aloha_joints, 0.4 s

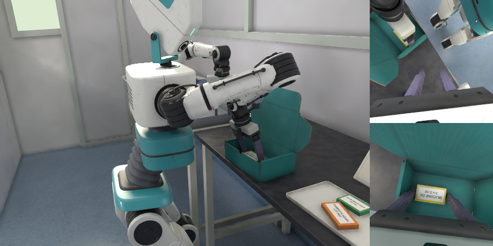R joints 110 15 -121 121 -106 61 100, 397 -35 20, 30 5 -95, 17 -99 0, 105. L joints 114 43 -96 124 -70 89 -30, 340 148 165, 0 0 -100, -94 35 0, 44. Torso joints 300. Base. Camera -151 -1085 575, 24 92 -32, 96 -27 -5
[1.985, 0.758, -1.667, 2.168, -1.215, 1.561, -0.532, 0.34, 1.917, 0.268, -2.106, 2.108, -1.844, 1.058, 1.738, 0.82, 0.300, 0.000, 0.000, 0.000]

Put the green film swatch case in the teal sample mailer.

[1.986, 0.759, -1.667, 2.169, -1.215, 1.561, -0.531, 0.34, 1.971, 0.294, -2.054, 2.124, -1.759, 1.089, 1.692, 0.82, 0.300, 0.000, 0.000, 0.000]
